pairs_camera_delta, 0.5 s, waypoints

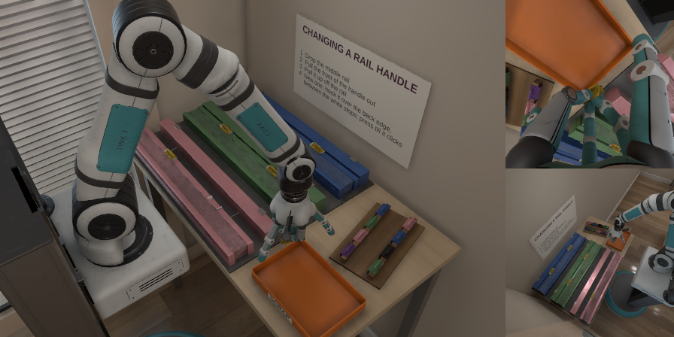R 96 165 1118, 2 72 69, -40 -63 67, 0, tips 0 -6 145, 94 -30 143, 5 7 146, -5 7 145, -94 -31 144. Base. Camera 942, -3 -73 -68

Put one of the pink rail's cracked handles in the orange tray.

position x=+27 y=+27 z=-5 rotation rx=-1.1 ry=-9.1 rz=-8.7 grip=+29 thumb thumb_x=+1 thumb_y=+29 thumb_z=-25 index index_x=+0 index_y=+0 index_z=+0 middle middle_x=-18 middle_y=-25 middle_z=-25 ring ring_x=+21 ring_y=-25 ring_z=-27 little little_x=+0 little_y=+0 little_z=+0 | base forward=-1 left=-1 turn_left=+0.0
